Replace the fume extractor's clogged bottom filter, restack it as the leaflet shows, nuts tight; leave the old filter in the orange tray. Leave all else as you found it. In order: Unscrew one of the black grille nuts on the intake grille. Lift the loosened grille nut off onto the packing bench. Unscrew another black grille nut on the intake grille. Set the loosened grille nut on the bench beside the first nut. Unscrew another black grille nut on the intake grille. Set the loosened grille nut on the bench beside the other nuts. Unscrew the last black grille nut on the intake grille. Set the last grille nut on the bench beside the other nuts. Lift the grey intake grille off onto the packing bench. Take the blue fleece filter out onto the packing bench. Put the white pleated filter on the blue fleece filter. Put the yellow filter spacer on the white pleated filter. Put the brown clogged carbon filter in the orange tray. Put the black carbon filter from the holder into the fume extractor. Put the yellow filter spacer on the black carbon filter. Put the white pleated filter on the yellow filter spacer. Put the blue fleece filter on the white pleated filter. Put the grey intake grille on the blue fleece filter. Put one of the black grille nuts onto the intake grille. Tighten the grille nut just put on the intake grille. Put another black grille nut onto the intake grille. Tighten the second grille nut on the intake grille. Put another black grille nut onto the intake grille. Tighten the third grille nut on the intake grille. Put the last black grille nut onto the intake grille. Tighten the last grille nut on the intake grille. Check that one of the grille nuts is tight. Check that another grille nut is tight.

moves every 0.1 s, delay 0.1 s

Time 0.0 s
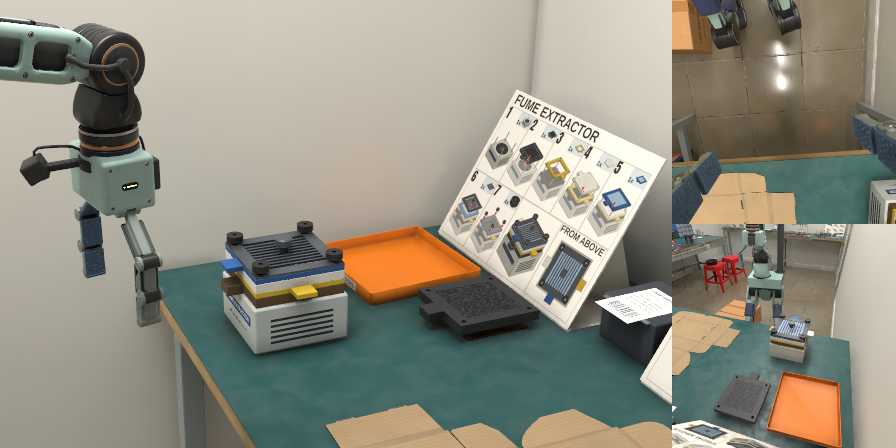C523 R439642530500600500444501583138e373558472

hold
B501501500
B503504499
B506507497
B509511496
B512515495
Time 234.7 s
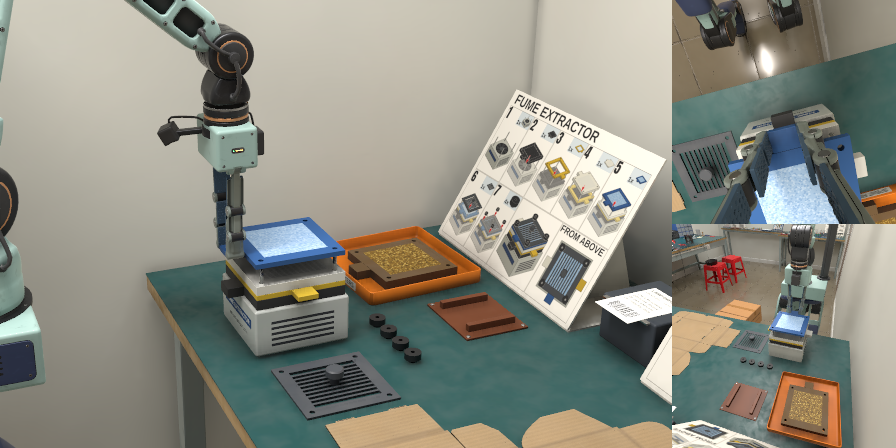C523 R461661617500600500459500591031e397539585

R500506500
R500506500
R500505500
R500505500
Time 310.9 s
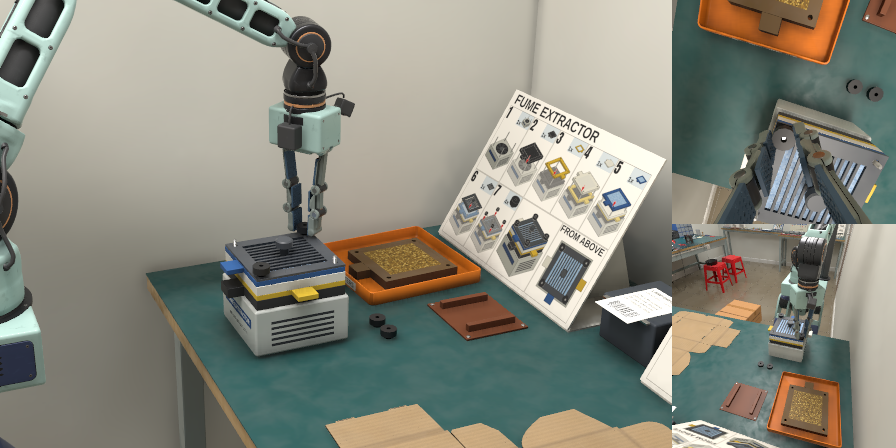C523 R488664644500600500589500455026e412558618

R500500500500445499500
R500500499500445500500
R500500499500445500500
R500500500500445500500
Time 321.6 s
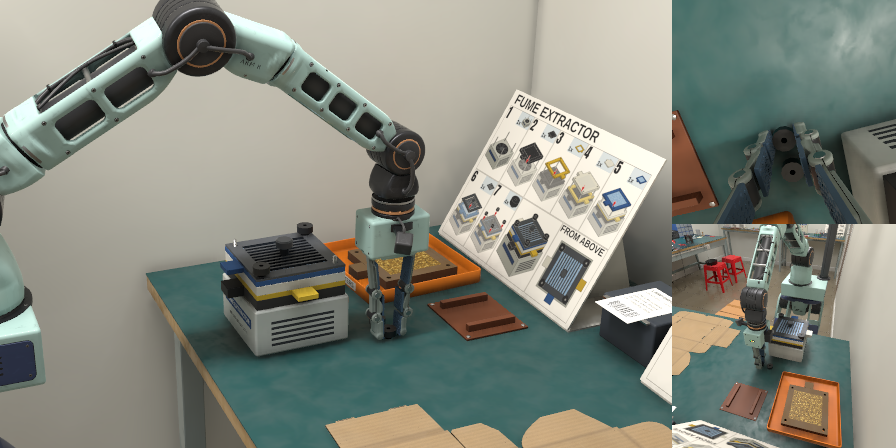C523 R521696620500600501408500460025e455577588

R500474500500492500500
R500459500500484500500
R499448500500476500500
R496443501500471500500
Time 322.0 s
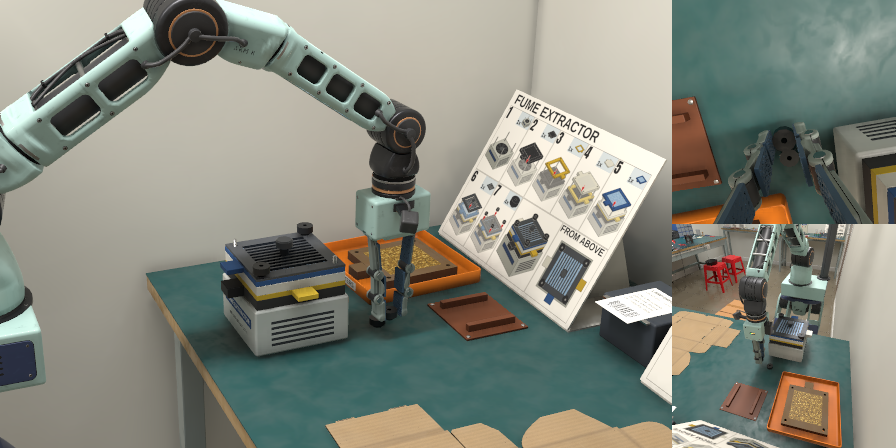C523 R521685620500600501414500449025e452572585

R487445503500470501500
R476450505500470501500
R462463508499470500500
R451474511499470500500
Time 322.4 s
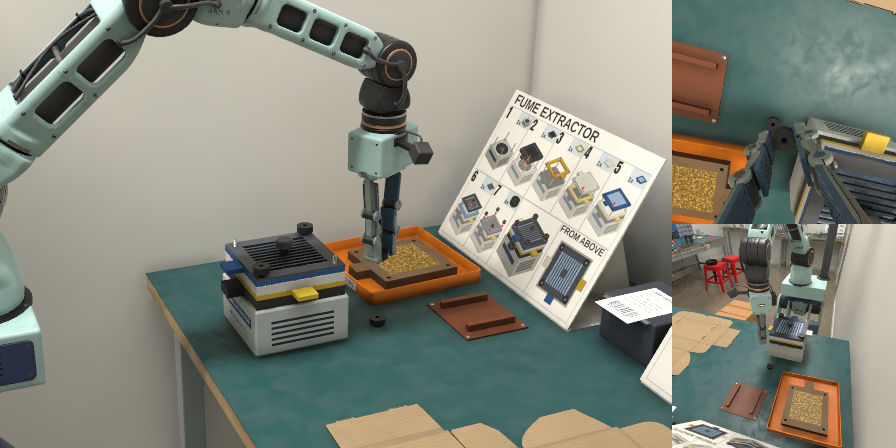C523 R515661621500600501445501417025e443561580

R445484512500471501500
R443489513500470502500
R443492513500470502500
R444493513500471501500
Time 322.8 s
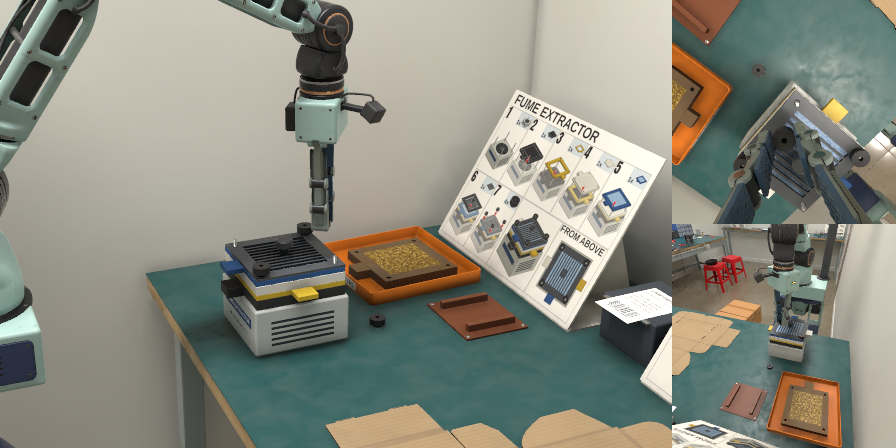C523 R492653626501600500488500401025e427549577

R444497512500471501500
R447504512500472501500
R462515509500479501500
R478524506500486501500
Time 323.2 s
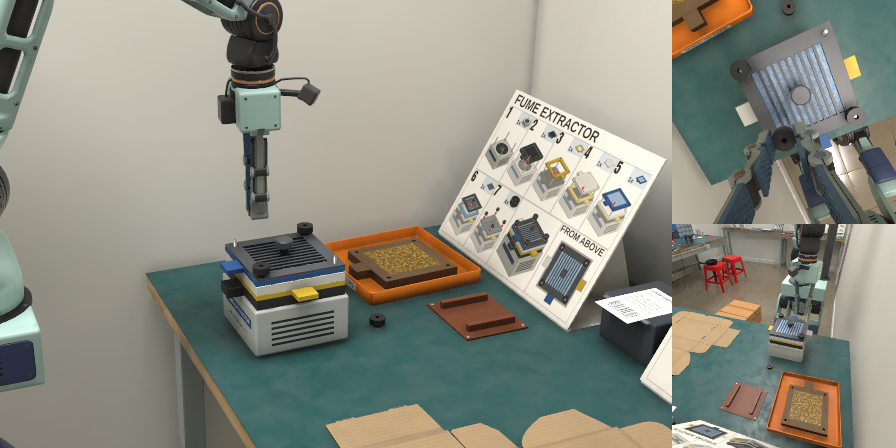C523 R468652631501600500532500405025e412542576

R490521503500493501500
R497512501
R500504500
hold
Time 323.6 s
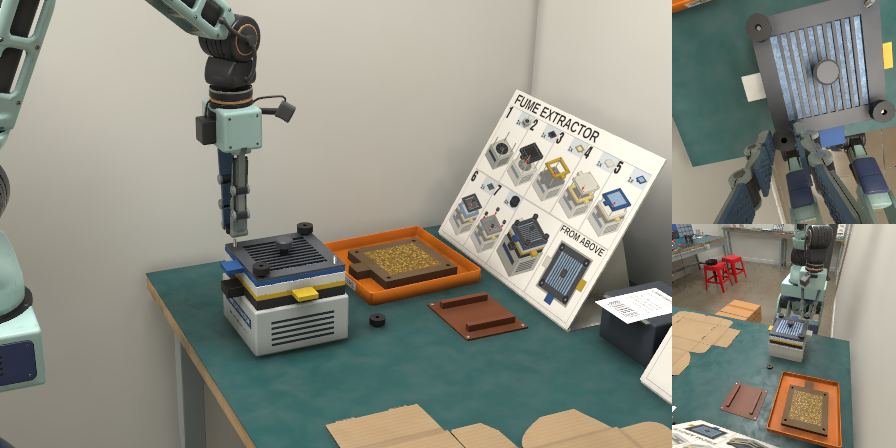C523 R462660633500600500544500410025e413543577

hold
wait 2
R500502500
R500503500
R500505500
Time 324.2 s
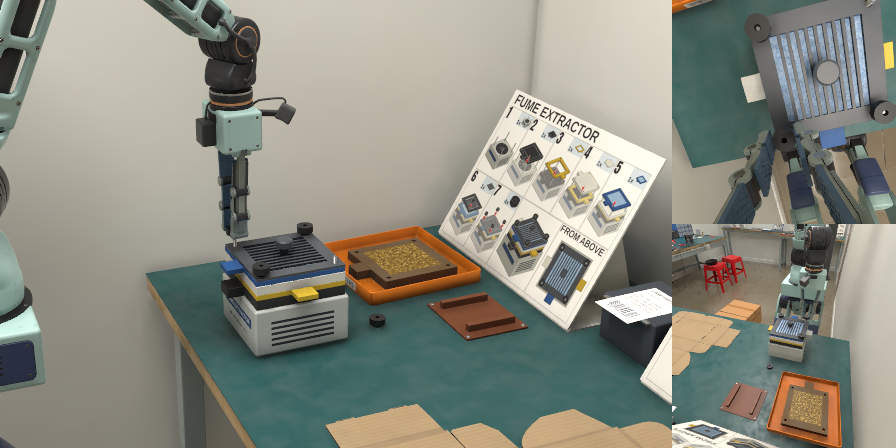C523 R462660633500600500544500410025e414543577

R500505500
R500506500
R500504500
hold
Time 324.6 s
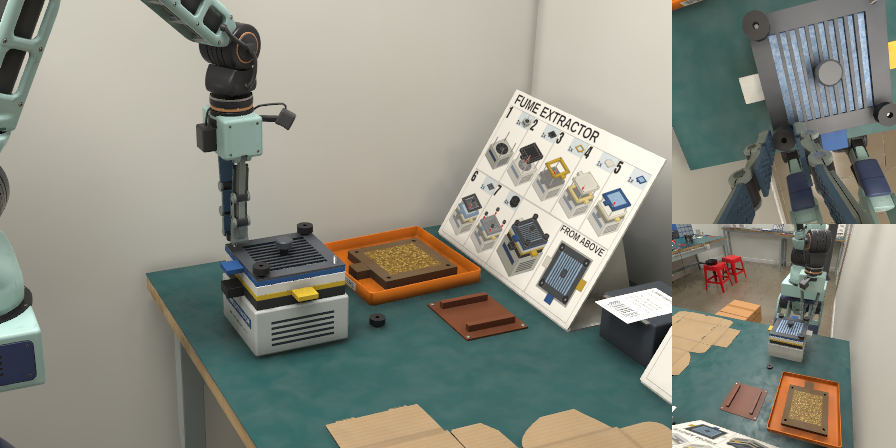C523 R462662633500600500544500410025e415543577

hold
R500501499500523500500
R500501500500546500500
R500501500500554500500
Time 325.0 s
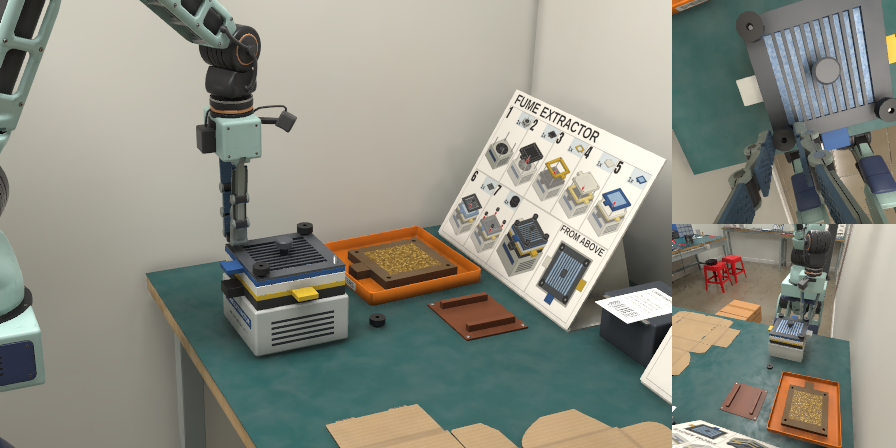C523 R462663633500600500531500405025e415543577

R500501500500554500500
R500501500500555500500
R500501500500555500500
R500501500500556500500
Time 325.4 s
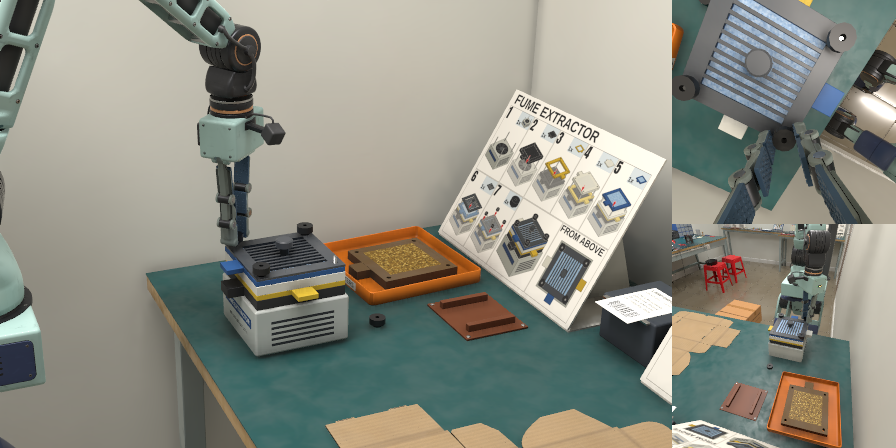C523 R462663633500600500452500412025e412543580

R500501500500554500500
R500501501500555500500
R501501501500555500500
R501501501500555500500
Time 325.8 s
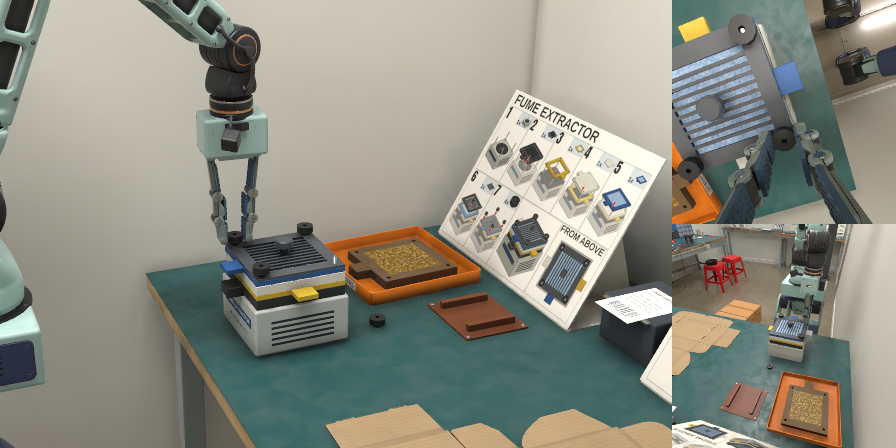C523 R462663633500600500403500477025e410542583

R501500501500554500500
R501500501500556500500
R501500501500556500500
R501500501501554500500
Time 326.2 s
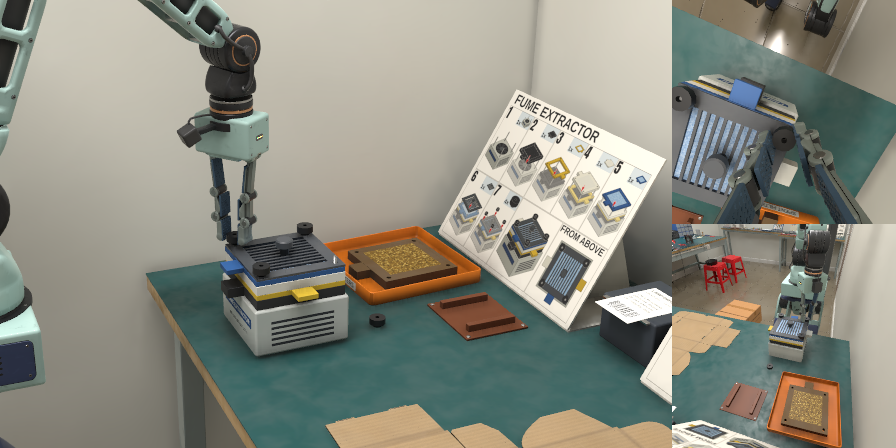C523 R462663633500600500418500557025e409542585

R501500501500555500500
R501500501500555500500
R501500501501555500500
R501500501500555500500
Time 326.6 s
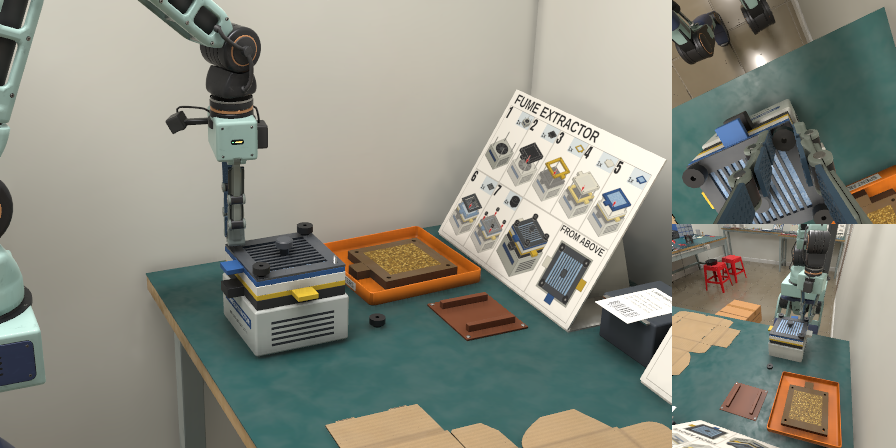C523 R462663633500600500486500599025e407542587

R501500501500555500500
R501500500500555499500
R501500500500556500500
R501500500500555500500
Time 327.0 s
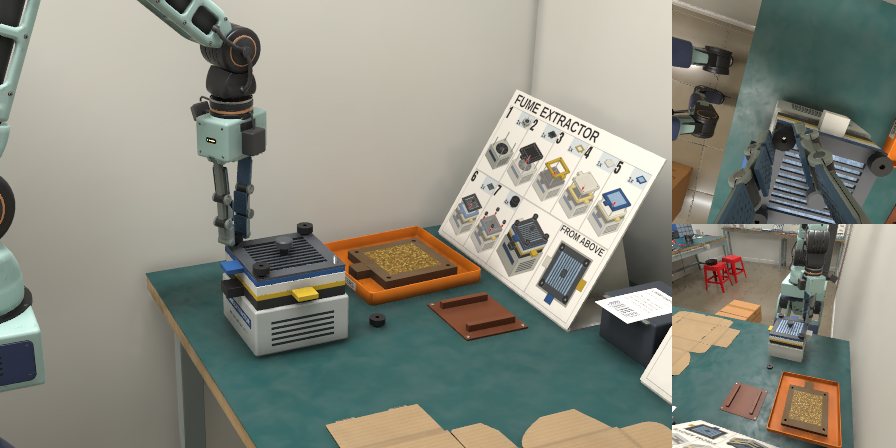C523 R462663633500600500564500577025e405542588

R501500500500554500500
R501500500500555500500
R501500500500554500500
R501500500500554500500
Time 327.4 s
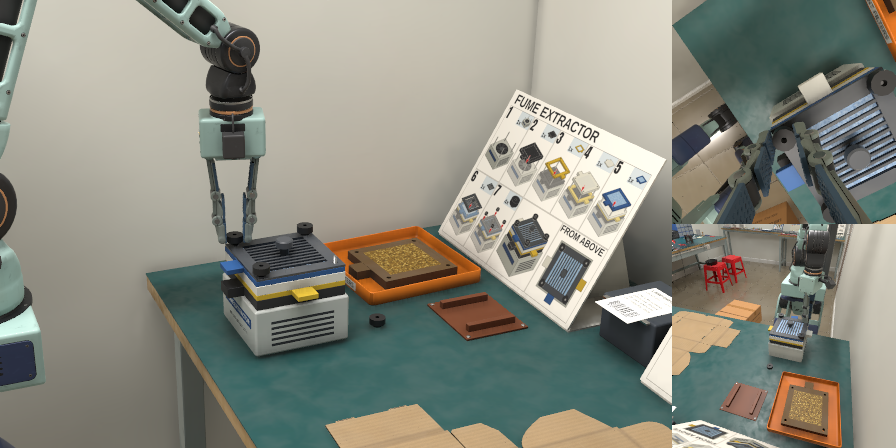C523 R462663633500600500600500504025e404542590

R501500500500551500500
R501500500500531500500
R500500500500511500500
hold
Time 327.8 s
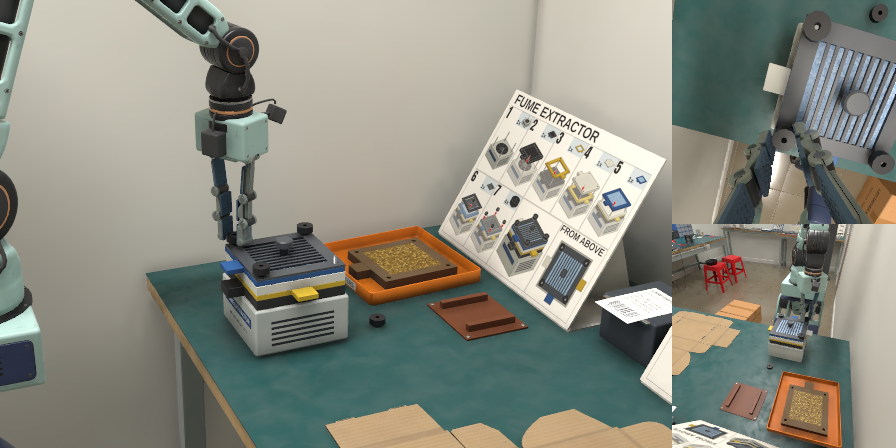C523 R462663633500600500580500440025e403542592

hold
R500500500500477500510
R500500500500454500500
R500500500500446500500
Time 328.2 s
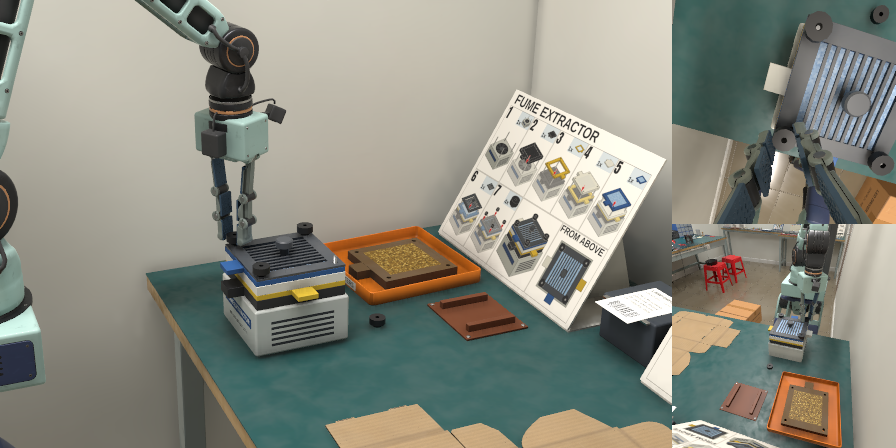C523 R462663633500600500587500451025e403542592

R500500500500445500500
R500500500500444500500
R500500500500445500500
R500500500500445500500
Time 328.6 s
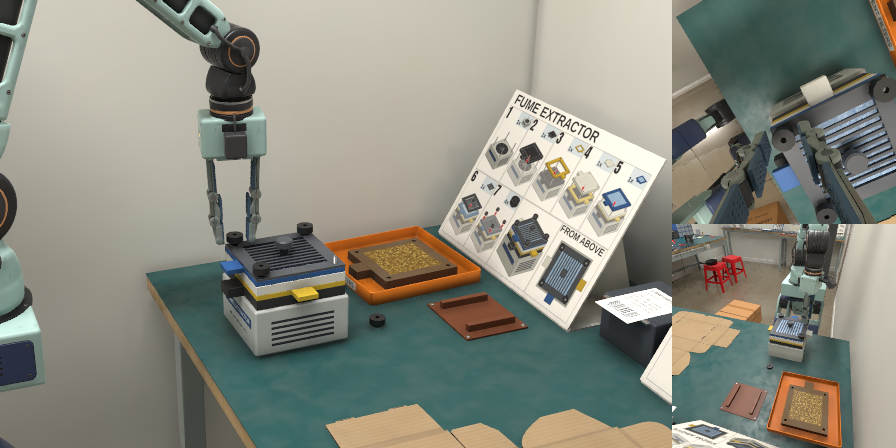C523 R462663633500600500595500531035e404542590

R500500500500445500500
R500500500500445500500
R500500500500446500500
R500500500500446500500
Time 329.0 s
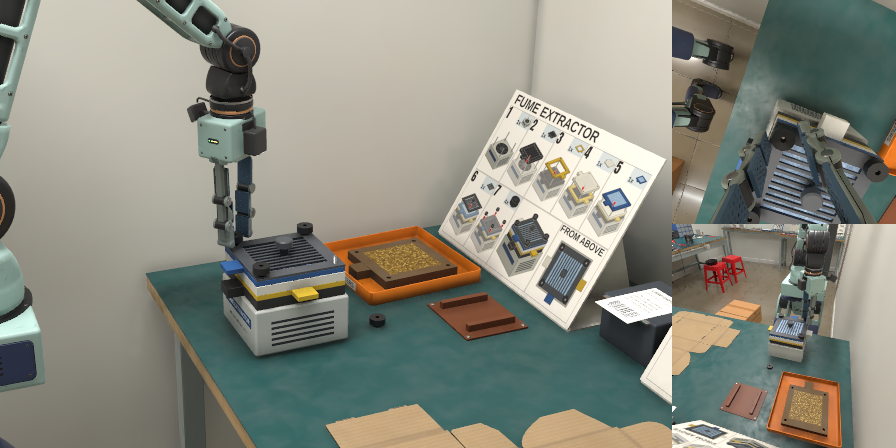C523 R462663633500600500540500592035e406542588

R500500500500445500500
R500500500500445500500
R500500500500445500500
R500500500500446500500
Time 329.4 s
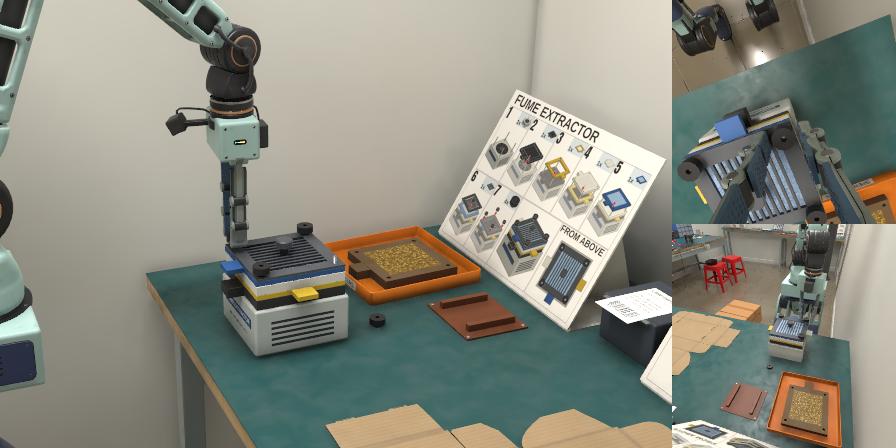C523 R462663633500600500458500591035e407542586

R500500500500446500500
R500500500500445500500
R500500500500445500500
R500500500500444500500
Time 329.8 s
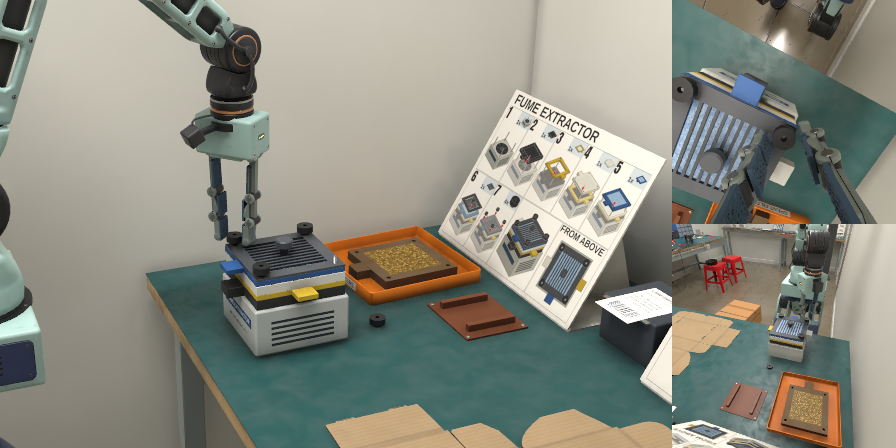C523 R462663633500600500405500531035e409542584

R499501500500445500500
R499501499500446500500
R500500499500445500500
R500500500500445500500
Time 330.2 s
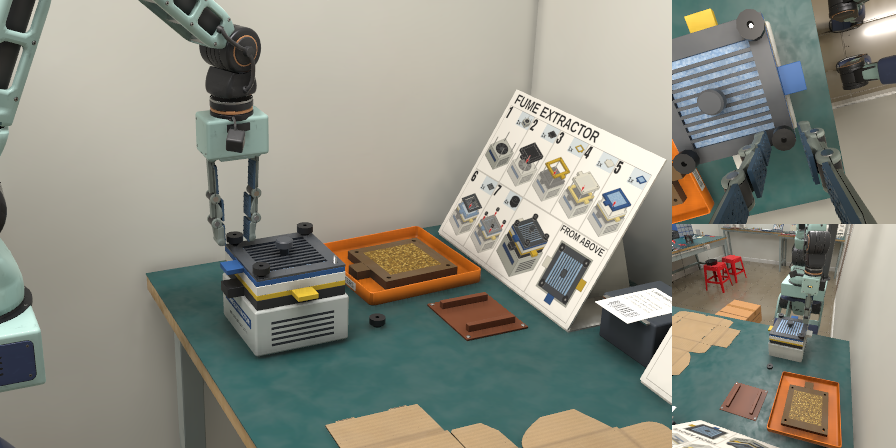C523 R462663633500600500413500450035e411542582

R500500500500445500500
R500500500500445500500
R500500500501445500500
R500500500501446500500
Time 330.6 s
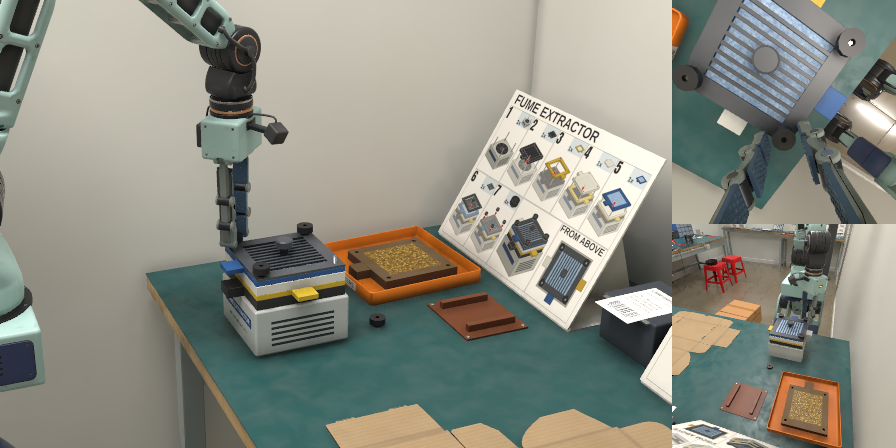C523 R462663633500600500480500402035e413543580

R500500499500454500484
R500500500500493500500
R500500500500533500500
R500500500500551500500
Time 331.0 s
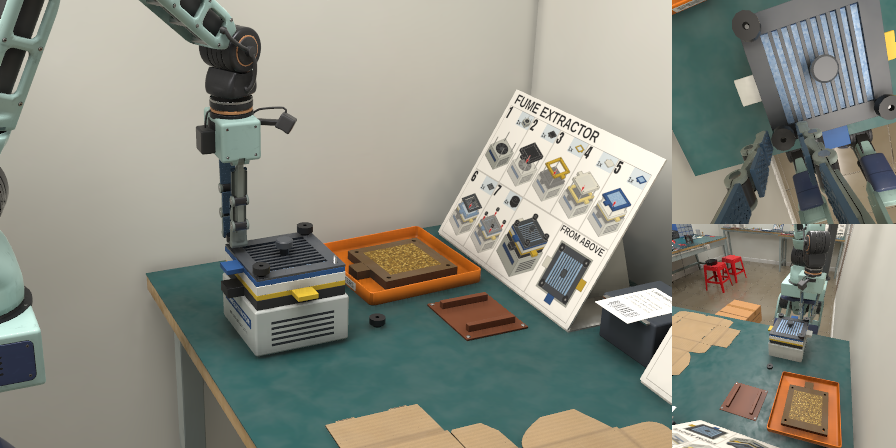C523 R462663633500600500532500405026e415543578

R500500500500555500500
R500500500500556500500
R500500500500554500500
R500499500500555500500
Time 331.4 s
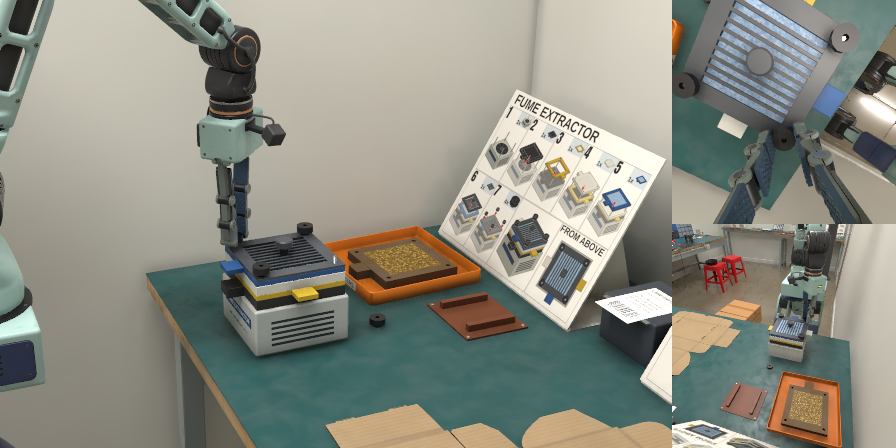C523 R462663633500600500454500411024e412543581

R500499500500555500500
R500499500500555500500
R500499500500555501500
R500499500500555501500
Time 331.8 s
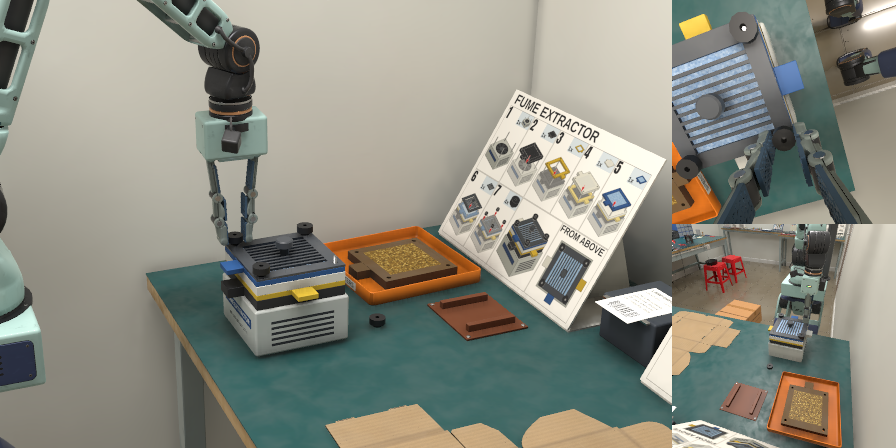C523 R462663633500600500403501475024e410542583

R500499500500555500500
R500499500500555500500
R500499500500555501500
R500499500500555500500
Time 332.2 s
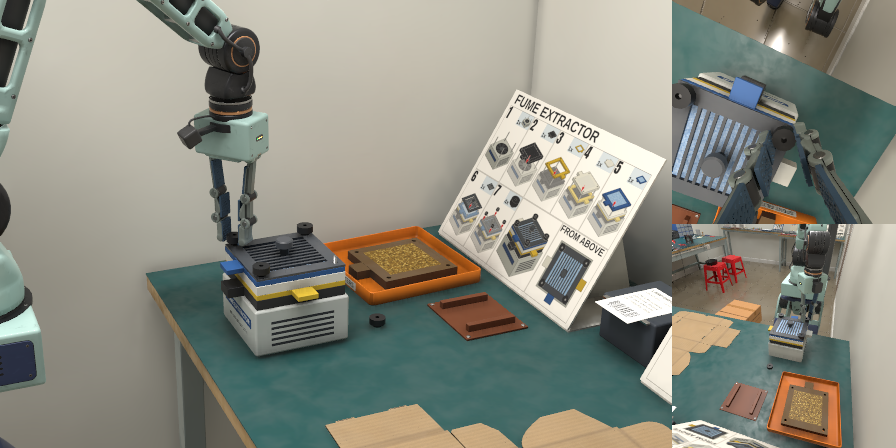C523 R462663633500600500416500555024e408542585

R500499501500555500500
R500499501500554500500
R500499501500554500500
R500499501500554500500
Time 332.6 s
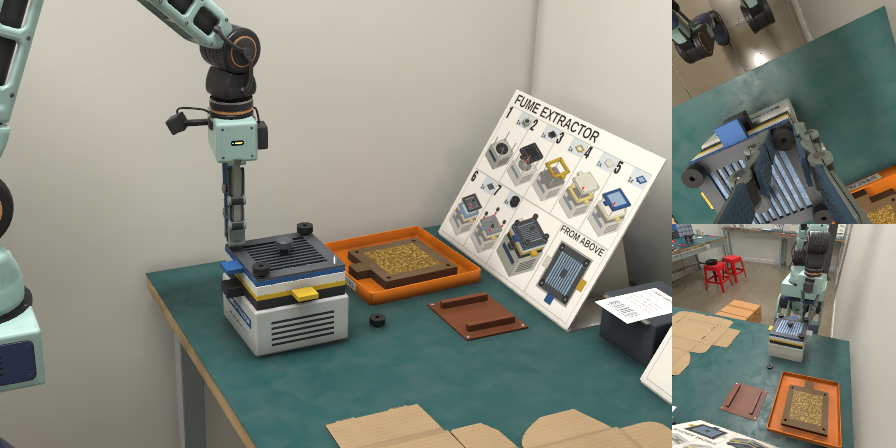C523 R462663633500600500486500599024e407542587

R500499501500556500500
R500499501500556500500
R500499501500556500500
R500499501500555500500
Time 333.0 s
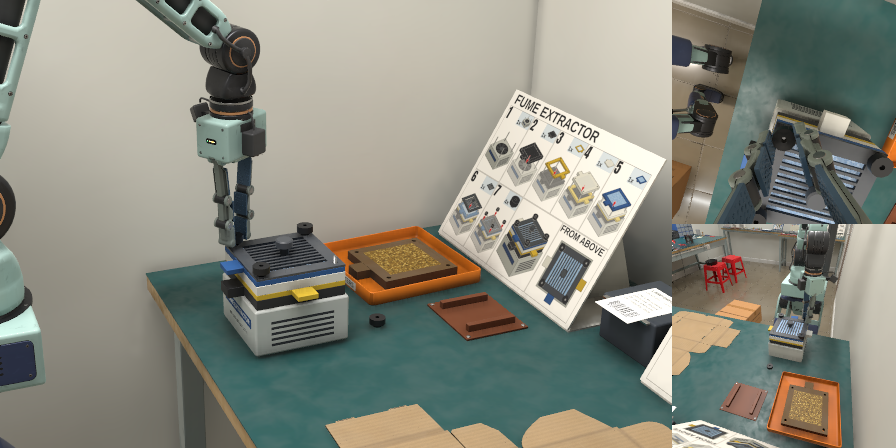C523 R462663633500600500564500577024e405542589

R500499501500554500500
R500499501500555500500
R500499501500555500500
R500499501501554500500
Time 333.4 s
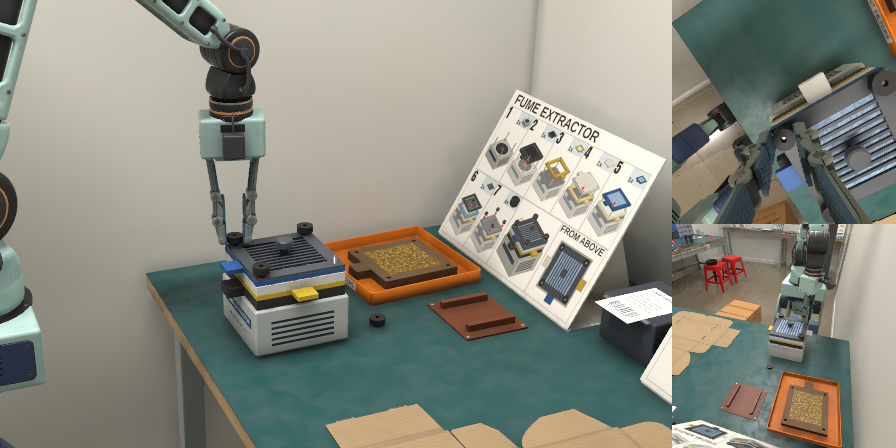C523 R462664633500600500600500504024e404542591

R500499501501550500500
R500499501500532500500
R500499501500512500500
hold
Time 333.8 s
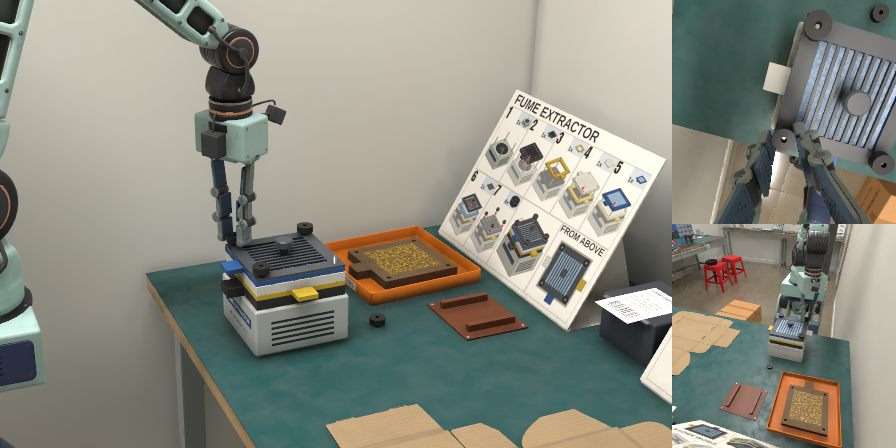C523 R462664633500600500580500440024e402542592

hold
R500499501500476500511
R500499501500453500500
R500499501501445500500
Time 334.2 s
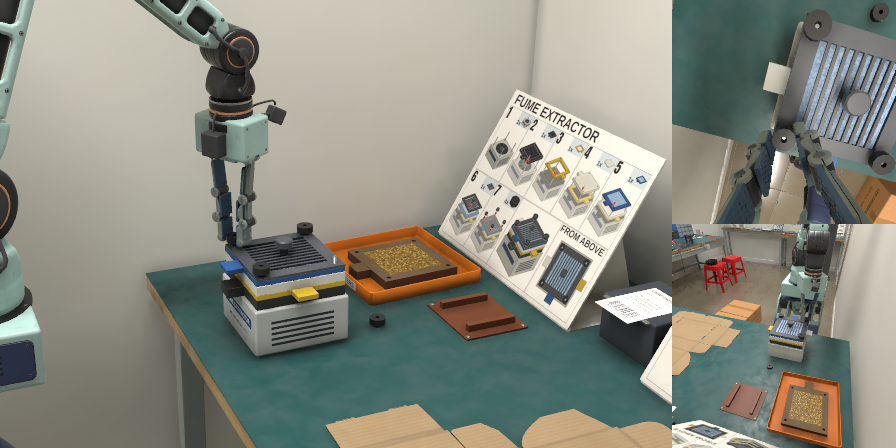C523 R462664633500600500587500450025e403542592

R500500499500445500500
R500500499500445500500
R500500500500444500500
R500500500500444500500
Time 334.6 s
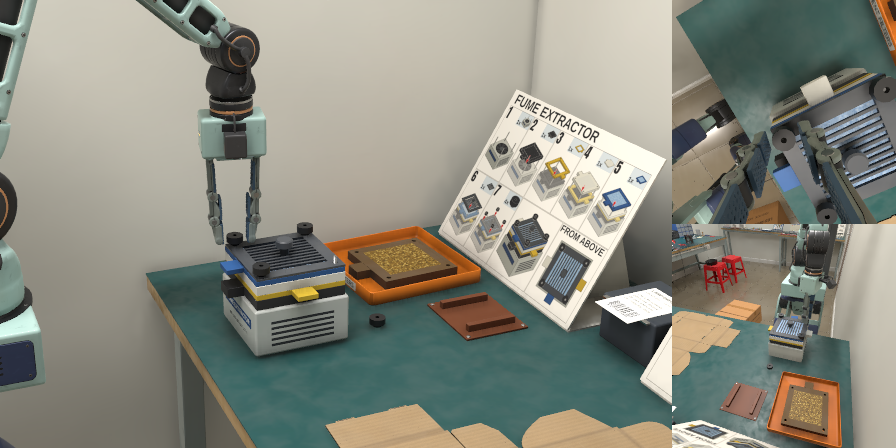C523 R462663633500600500595500530036e404542590

R500500500500445500500
R500500500500445500500
R500500499500446500500
R500500499500445500500
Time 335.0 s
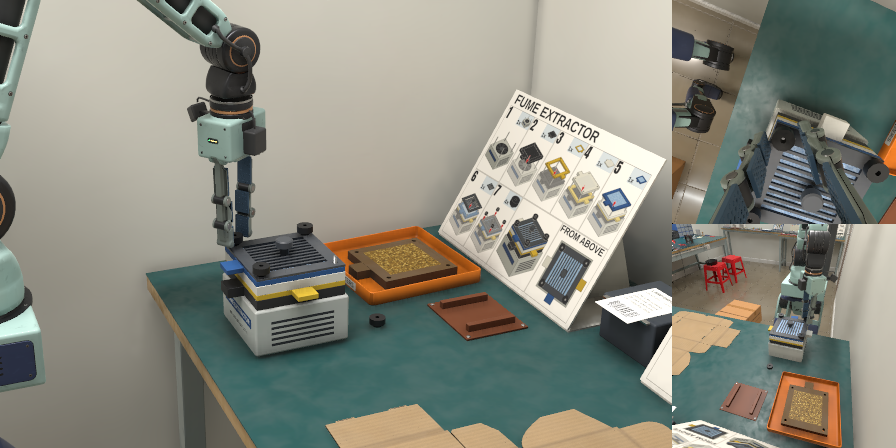C523 R462663633500600500541500591036e406542588

R500500500500445500500
R500500500500445500500
R500501500500444500500
R500501500500446500500
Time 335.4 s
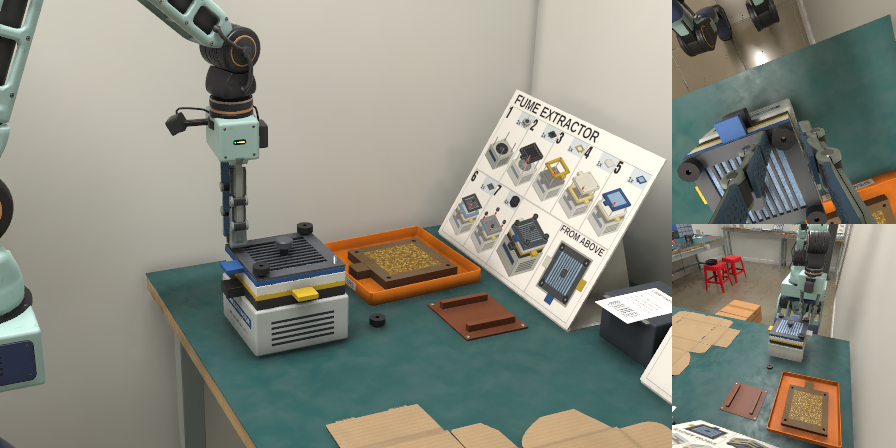C523 R462663633500600500459500591036e407542586

R500500500500446500500
R500500500500445500500
R500500500500445500500
R500500500500445500500
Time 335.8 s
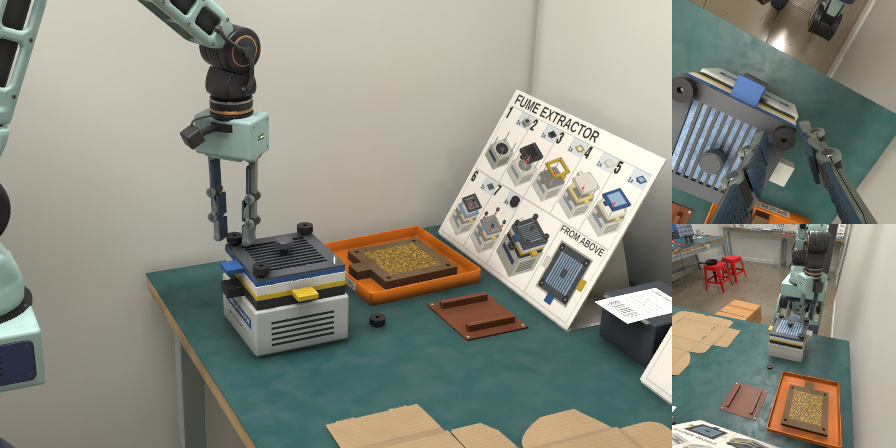C523 R462663633500600500405500531036e409542585

R500500500500445500500
R500500500500446500500
R500500500500446500500
R500500500500445500500
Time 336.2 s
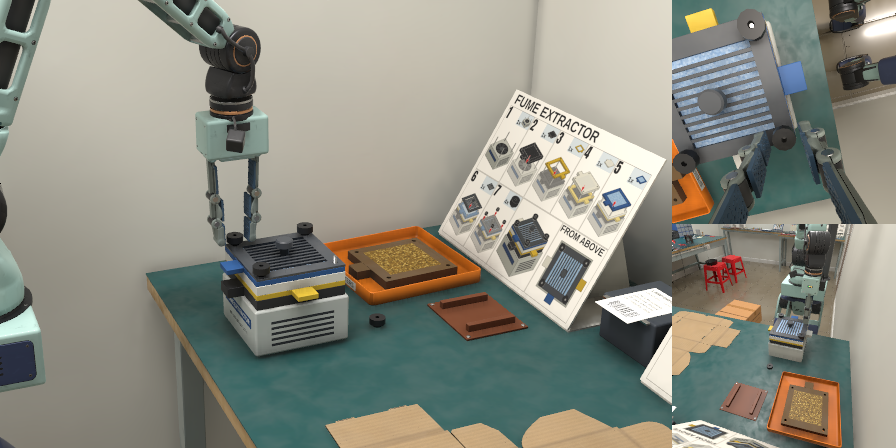C523 R462663633500600500413500450036e411542582

R500500500500445500500
R500500500500446500500
R500500499500445500500
R499500499500445500500
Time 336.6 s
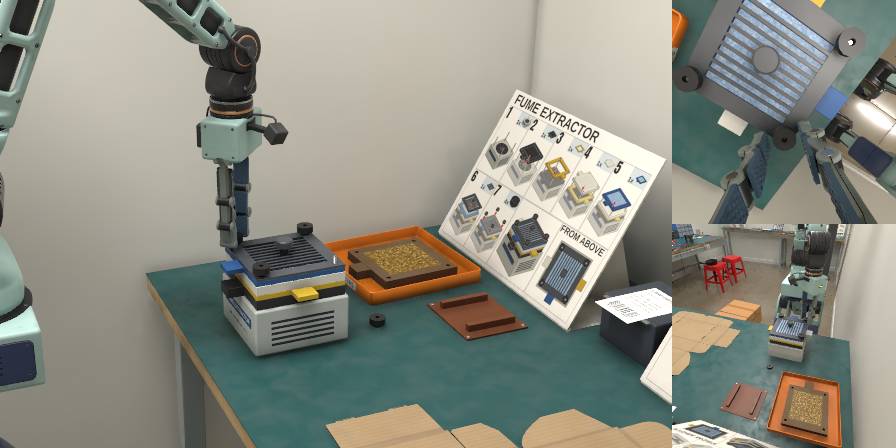C523 R462663633500600500480500402036e413543580

R499501500500453500484
R500501501500491500500
R500500500500533500500
R500499500501552500500
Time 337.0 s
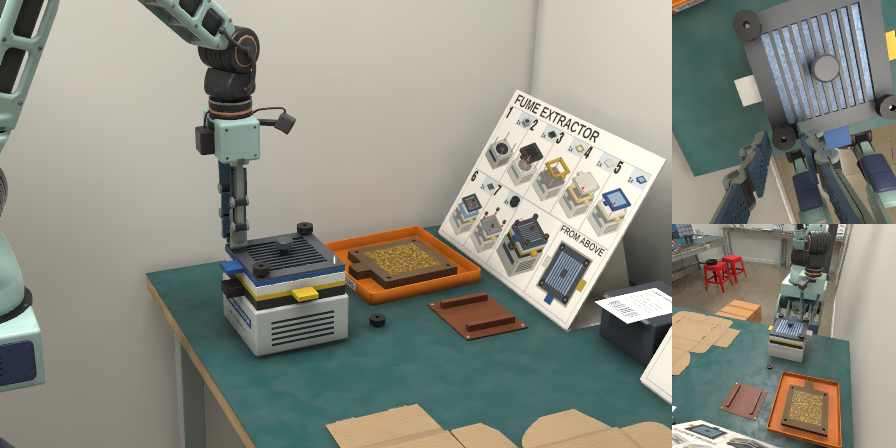C523 R462663633500600500533500406029e414543578

R500499500501556500500
R500499500500555500500
R500499500500555500494
R500499500500555500500
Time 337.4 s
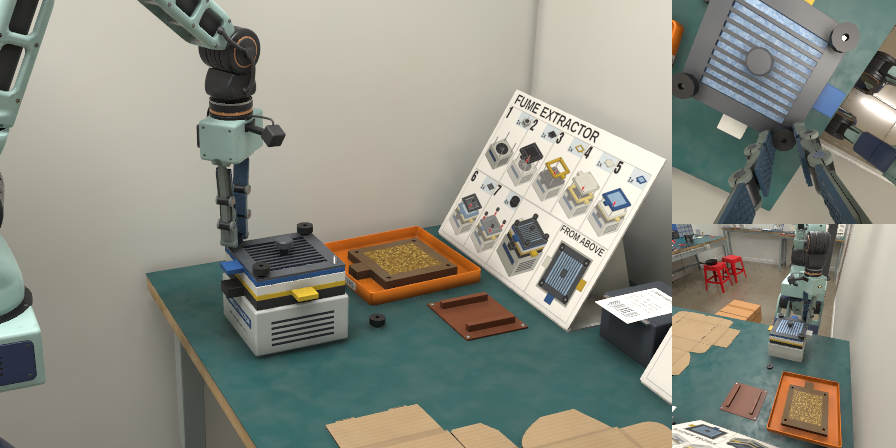C523 R462664633500600500454500411024e412543581

R500499500500555500500
R500499500500555500500
R500499500500555500500
R500499500500555500500
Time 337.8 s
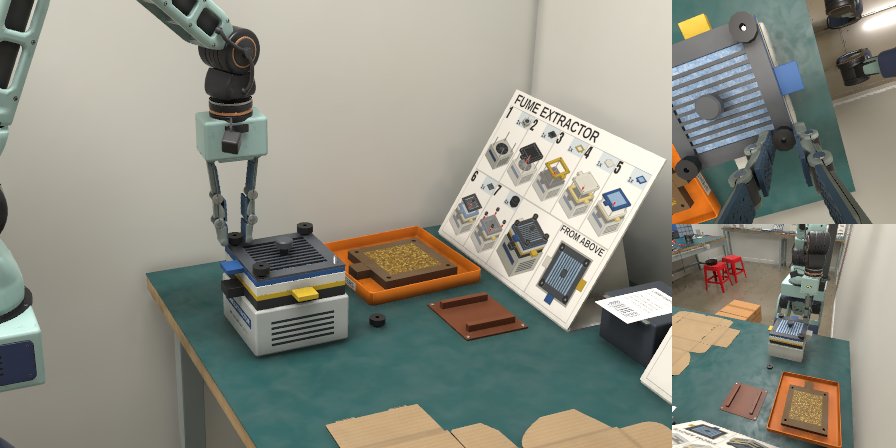C523 R462664633500600500403500475024e410542583

R500499500500555500500
R500499500500555500500
R500499500500554500500
R500499500501555500500
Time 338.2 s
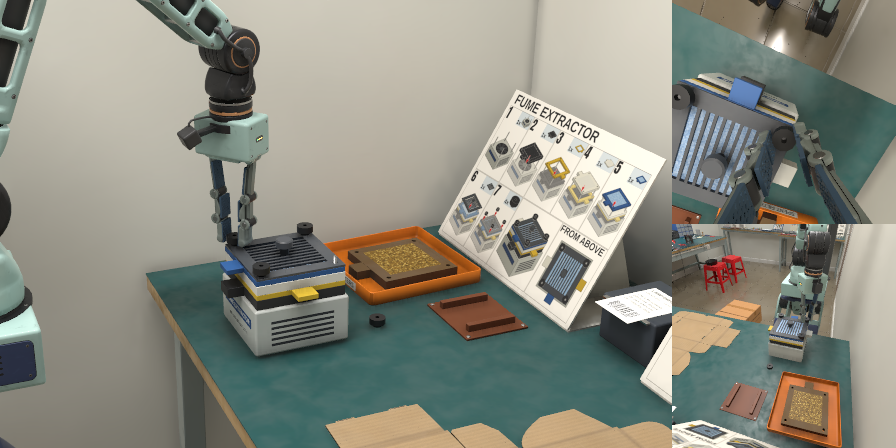C523 R462664633500600500417500555024e408542585

R500499500501556500500
R500499501500555501500
R500499501500555501500
R500499501500555500500
